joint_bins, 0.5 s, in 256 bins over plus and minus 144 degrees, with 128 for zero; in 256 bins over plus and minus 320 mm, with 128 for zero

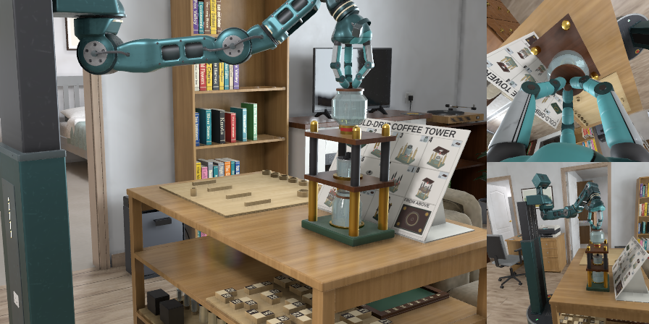R joints 40 87 44 -17 -93 -160, 543 -427 1205, 0 0 -100, -40 91 0, 9, tips 0 -13 152, 11 6 152, -11 7 152. Torso joints 643. Base. Camera -512 -1496 1273, 56 81 -18, 82 -57 -1

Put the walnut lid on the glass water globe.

128 128 128 128 128 128 29 128 119 132 138 134 133 118 134 133 128 128 128 128
